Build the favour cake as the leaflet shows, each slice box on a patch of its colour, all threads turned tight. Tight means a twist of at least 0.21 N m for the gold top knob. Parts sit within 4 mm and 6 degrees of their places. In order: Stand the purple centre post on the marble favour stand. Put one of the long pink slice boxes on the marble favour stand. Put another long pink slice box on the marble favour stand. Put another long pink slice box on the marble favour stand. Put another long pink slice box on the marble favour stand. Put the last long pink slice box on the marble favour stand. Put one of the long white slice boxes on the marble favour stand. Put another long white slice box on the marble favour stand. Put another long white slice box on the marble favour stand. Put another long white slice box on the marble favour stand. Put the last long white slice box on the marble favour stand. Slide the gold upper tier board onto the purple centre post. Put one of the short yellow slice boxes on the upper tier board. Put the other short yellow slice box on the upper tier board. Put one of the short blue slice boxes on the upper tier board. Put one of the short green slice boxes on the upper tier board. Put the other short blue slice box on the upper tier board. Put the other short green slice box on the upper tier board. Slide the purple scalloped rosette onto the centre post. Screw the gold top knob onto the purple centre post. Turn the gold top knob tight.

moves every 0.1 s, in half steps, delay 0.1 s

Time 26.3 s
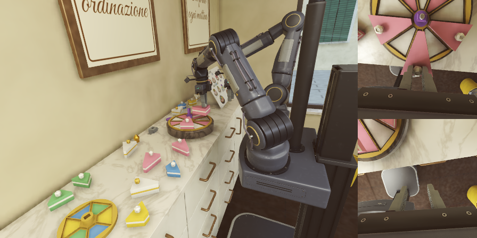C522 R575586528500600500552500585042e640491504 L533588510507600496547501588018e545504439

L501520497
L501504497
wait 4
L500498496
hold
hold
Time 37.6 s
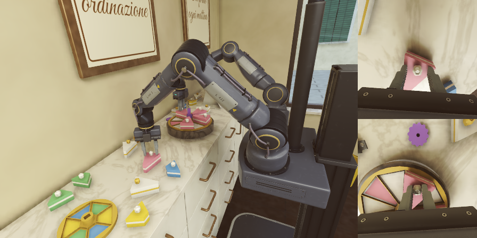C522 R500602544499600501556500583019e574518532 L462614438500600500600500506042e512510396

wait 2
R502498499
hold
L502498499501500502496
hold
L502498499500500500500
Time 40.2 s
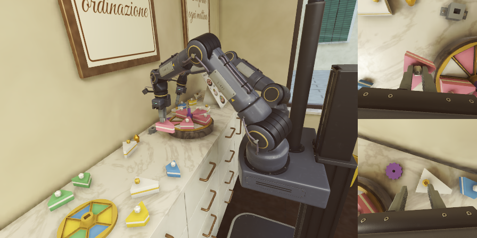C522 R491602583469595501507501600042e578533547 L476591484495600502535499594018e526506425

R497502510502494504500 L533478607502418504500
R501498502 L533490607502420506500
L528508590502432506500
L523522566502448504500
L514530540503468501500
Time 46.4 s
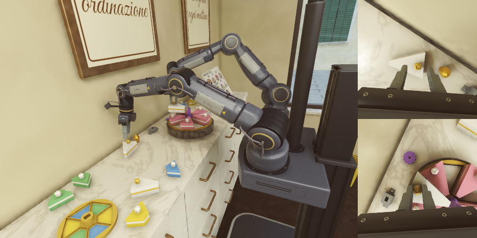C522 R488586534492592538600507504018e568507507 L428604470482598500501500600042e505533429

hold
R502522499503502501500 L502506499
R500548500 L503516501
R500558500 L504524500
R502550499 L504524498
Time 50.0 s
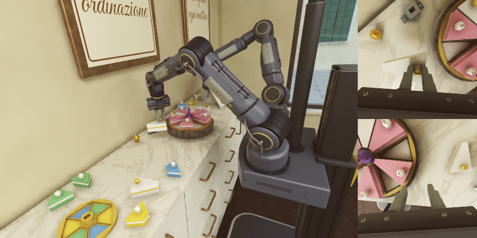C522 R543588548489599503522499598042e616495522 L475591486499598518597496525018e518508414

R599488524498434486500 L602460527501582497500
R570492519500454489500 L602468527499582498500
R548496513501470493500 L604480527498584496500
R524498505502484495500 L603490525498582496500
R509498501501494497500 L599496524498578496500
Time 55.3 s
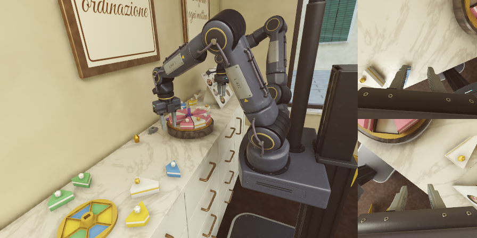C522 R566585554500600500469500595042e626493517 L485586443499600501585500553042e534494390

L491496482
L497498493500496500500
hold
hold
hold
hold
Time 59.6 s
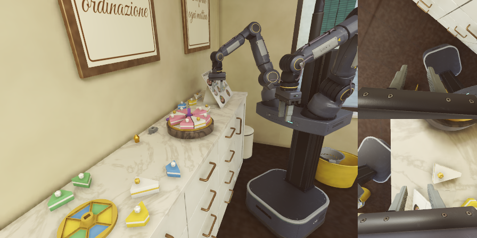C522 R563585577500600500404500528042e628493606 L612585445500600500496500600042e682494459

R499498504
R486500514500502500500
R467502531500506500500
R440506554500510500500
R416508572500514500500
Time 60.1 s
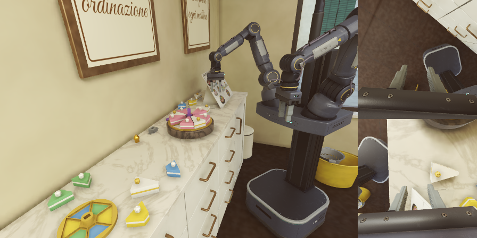C522 R560586580500600500405500530042e626494606 L612585445500600500496500600042e682494459

R398512579500518500500
R389514577502522501500
R384518567501526503500
R379522559501534503500
R382530551501548503500
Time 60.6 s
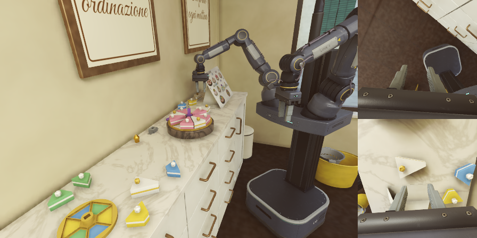C522 R534589599501600500411501546042e607503607 L612585445500600500496500600042e682494459

R401540552502562501500
R456542574501564503500
R508536604501558503500
R543524624501546503500
R552518628500534500500
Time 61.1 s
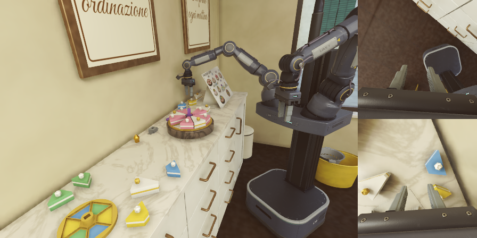C522 R516599617500600500443500582042e592518609 L611585445500600500496500600042e682494459

R552512628500522500500
R551510630500518500500
R546508629502516501500
R546506626502514501500
R540506610500510500500
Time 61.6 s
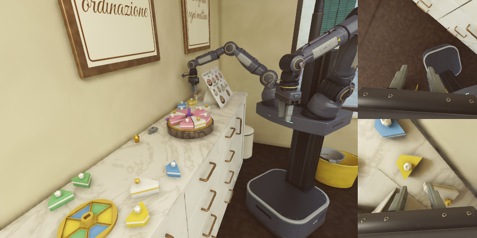C522 R529603651500600500462500593042e597520621 L612585445500600500496500600042e682494459

R534504594500508500500
R522502568500506500500
R517500547502504501500
R508498520
R506498506
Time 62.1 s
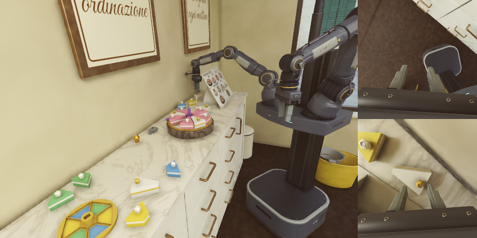C522 R536604673500600500469500595042e598526629 L612585445500600500496500600042e682494459

hold
hold
R502512497500502500500
R502528497
R502538497
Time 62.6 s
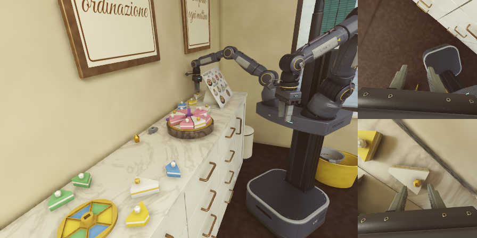C522 R536606674500600500470500595042e598527630 L612585445500600500496500600042e682494459

R503532499
R504526498
R503518499500500500472
R503510499
R503504499
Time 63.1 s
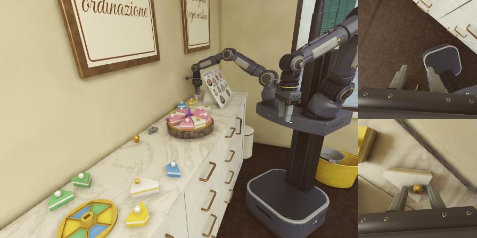C522 R536614674500600500470500595042e597529631 L612585445500600500496500600042e682494459

hold
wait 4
R503498499500500500496
hold
hold
R501480491
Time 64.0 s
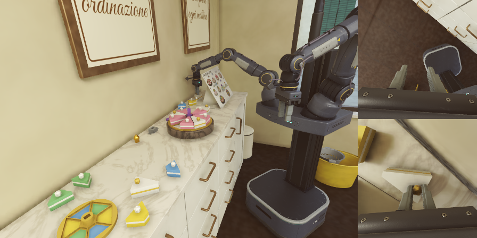C522 R536614674500600500470500595018e597530631 L612585445500600500496500600042e682494459

R495462478
R488442449
R480436422500498500500
R470432401500496500500
R465444393500496500500
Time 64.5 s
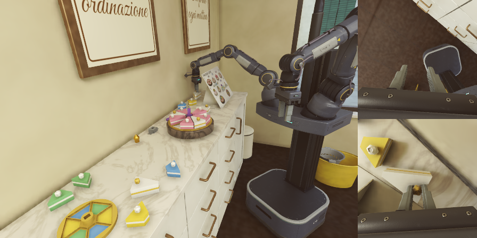C522 R533604664500600500469500595018e598523625 L612585445500600500496500600042e682494459

R456458385500496500500
R450474383500496500500
R441482382499494502500
R439480385499494502500
R446474385499492502500
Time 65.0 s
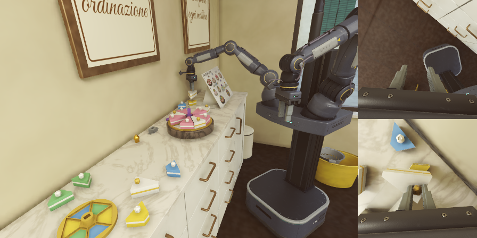C522 R521595635500600500466500594018e594518614 L612585445500600500496500600042e682494459

R463472382500490500500
R504470382500490500500e509474465
R543472387500492500500
R573476393499492502500
R585482400
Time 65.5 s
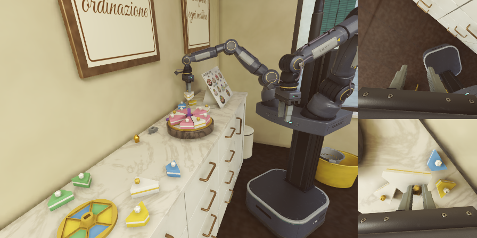C522 R516589606500600501459499591018e594513604 L611585445500600500496500600042e682494459

R587486404498496499500
R588488407
R576492421500496500500
R564492437
R548494453
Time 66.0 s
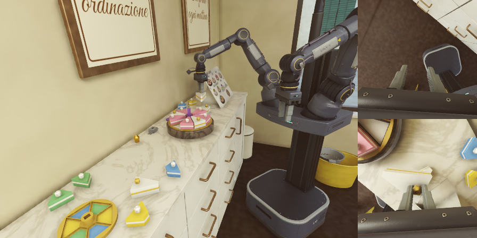C522 R537586582499600500455499589018e609500600 L612585445500600500496500600042e682494459

R533496469
R515498484
hold
hold
hold
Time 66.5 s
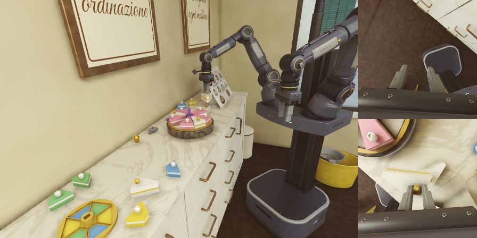C522 R544585574499600500454499589018e613497600 L612585445500600500496500600042e682494459

hold
hold
B501501499
B504505494
R503498499 B508512486
B513519478
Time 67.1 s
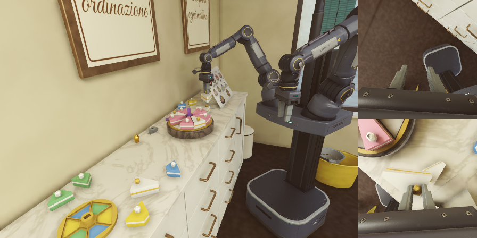C522 R544585575499600500455500590018e613497599 L610585445500600500497500600042e682494458

B518525472
B522530465
B527536457
B530540452
B534545446
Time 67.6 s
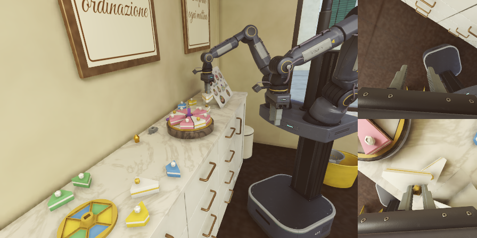C522 R546585574499600500467499594018e617497591 L595585437500600500509500600042e669495443

B537548442
B540552437
B543555434
B545557431
B546558430
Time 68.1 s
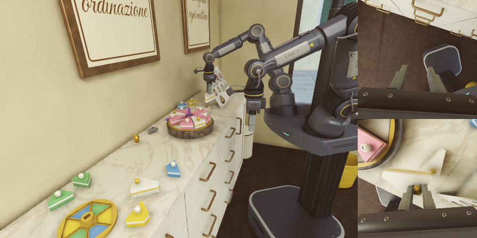C522 R549585572499600500488499599018e622497574 L567585427500600500531500595042e641495418

B546559428
B547560427
B546558429
B546558429
B543556432
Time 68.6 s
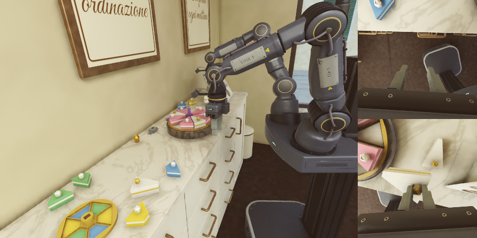C522 R551585569499600501514499599018e622497553 L532585425500600500554500584042e601495397

B542554434
B539550440
B536547444
B532543449
B528538454
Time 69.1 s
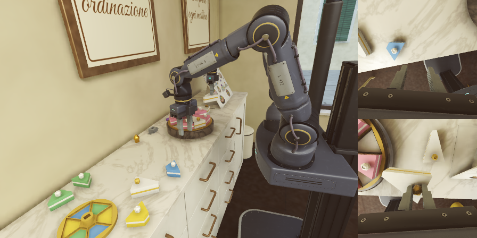C522 R552585567500600501536499593018e618497534 L501586430500600500571500570042e562494388

B526534459
B521528467
B517523474
B511516481
B506509489
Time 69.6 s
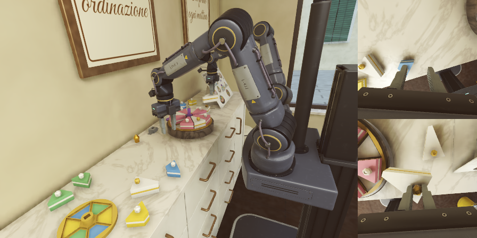C522 R553585565500600501547499588018e614497524 L485585436500600500580500561042e539494386

hold
hold
hold
hold
L499500498
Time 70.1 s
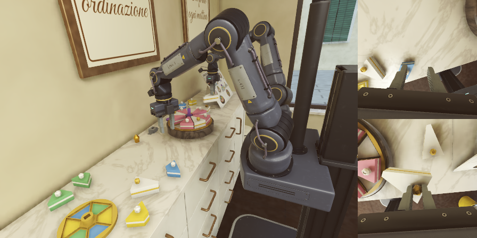C522 R553585565499600501548499588018e613497522 L484585437500600500580500560042e535494386

hold
hold
R485494491500490500500 L493504483
R464490480501476497500 L482512466
R433488463503456497500 L463524437
R408486449505440496500 L451534417
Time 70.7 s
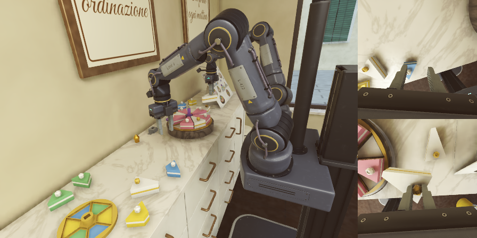C522 R550584564500600501541499591018e611498523 L482586434500600500580500560042e535495386

R390490442507428495500 L439542398
R388496442507426495500 L437542394
R401508448506434498500 L436544392
R422516458504448498500 L441540399
R447520472504466500500 L449534413
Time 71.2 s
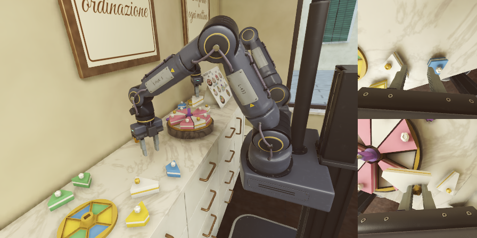C522 R524583550502600506483494598018e595503525 L467597410500600500580500559042e529499381

R467518483503480501500 L460528428
R486510493501490502500 L472520449
L483512468
L492504486
hold
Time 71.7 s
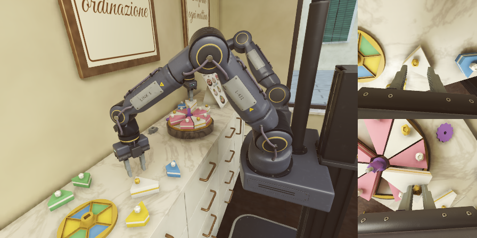C522 R515587546501600509465492594018e588506525 L457604393500600500580500560042e522504377

hold
hold
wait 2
R505498502 L503496501
hold
hold
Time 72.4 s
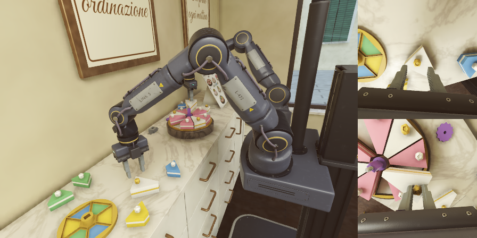C522 R515587546501600509466492594018e589506525 L456604392500600500580500560042e522504377

hold
R500524500 L502508499
R500550500502500499500 L502516499
R502560499 L501524502
R502548499500500500500 L501524502
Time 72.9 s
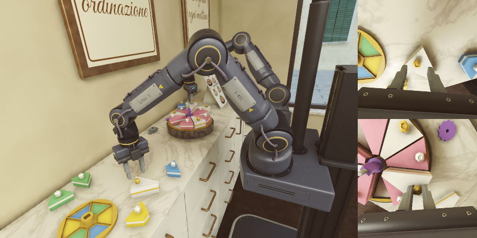C522 R515594547501600509466492594018e587507526 L456606392500600500580500560042e521505377

R503532497 L503526501
R502518495498500501500 L502524499
R503512497492500501500 L502520499
R502512504484500504500 L502514499
R502510506486500503500 L502508499
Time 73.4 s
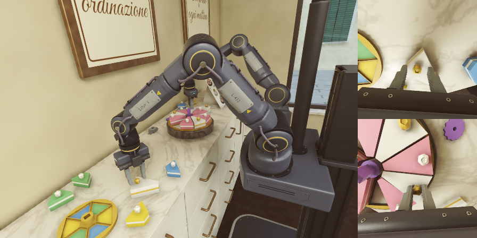C522 R515601546501600505466495594018e585510528 L456613393500600500580500560042e518507378

R503506503494500502517 L500504500500498500472
R503502501500500500500 L500502500
L502502499
hold
L502500499
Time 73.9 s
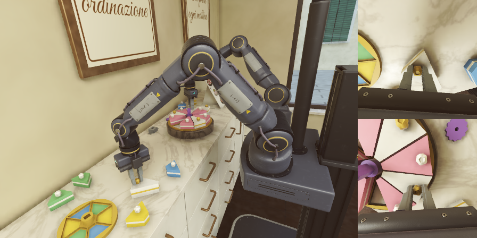C522 R515602547500600500466500594025e586512530 L456614393500600500580500560018e517508378

hold
L502500499500500500496
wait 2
R503480501500502500500 L506482508
R507462506500508500500 L509464522501496502500
R525456529500530500500 L519444551501490502500
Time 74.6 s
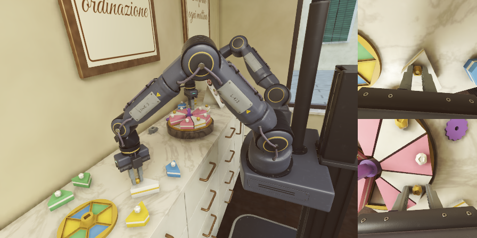C522 R515601547500600501466499594035e586511530 L456613393500600500580500560018e518507378

R546466555500556500507 L530436578501484502500
R557490572498574501500 L537436600499478503500
R562508578500580500500 L539440611499476503500
R561520579500582500500 L539454616501476502500
R562522578500584500500 L540464620501474502500
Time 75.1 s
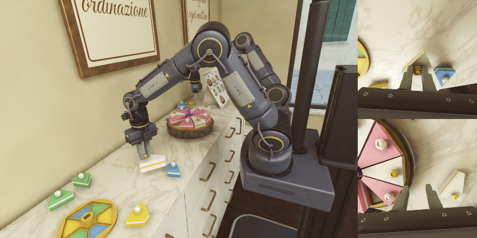C522 R526596561500600500515500599035e592508530 L463598414498600500570502572018e526500385

R562524578500582500500 L543470621501474502500
R561524574500578500500 L543472621499474503500
R553522565500570500500 L544472623499474503500
R544518553501558502500 L542472623501472502500
R530510537503540501500 L540472620501472502500
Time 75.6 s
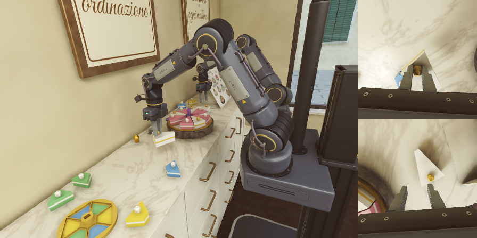C522 R541602580500600500576500565042e595510534 L474590445496600498551504586018e529498399

R522506523502528499500 L543472621499474503500
R511502511 L544472623500474504500
R505500502500504500500 L542476619502474504500
L542484619501474502500
L539494611499474503500
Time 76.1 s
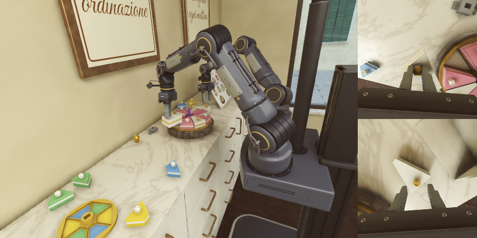C522 R546604586500600500588500547042e596511536 L484583478494600496529505596018e532501418

L534510598499478503500
L528520579501482502500
L520522554500488500500
L512514534500492500500
L507506517
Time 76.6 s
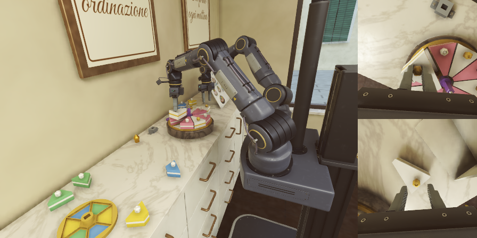C522 R546604586500600500588500547042e596511535 L492586501493600494511507599018e535511438

hold
hold
hold
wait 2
R500498496 L500500494
R498498494
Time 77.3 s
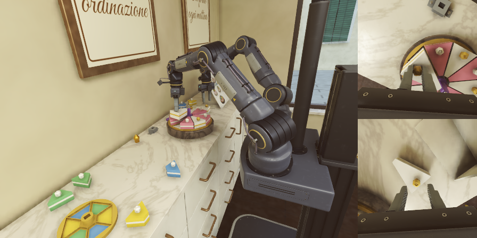C522 R546604586500600500588500547042e596511535 L493587504493600494509507599018e535513440

L500498494
hold
hold
hold
R501504497 L499524498501498502500
R501514497 L500548500503498501500
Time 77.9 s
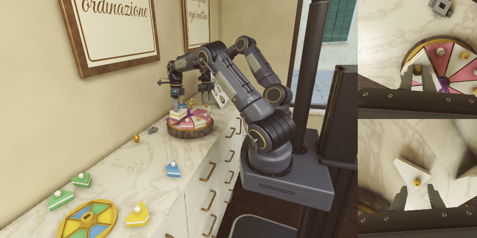C522 R545604586500600500588500547042e595511535 L493587503493600494509507599018e535513440

R501522497 L499558498
R501524497 L501548497
R502522495 L504532498
R500520496 L504518500502500499500
R501518497 L501512497506500493500
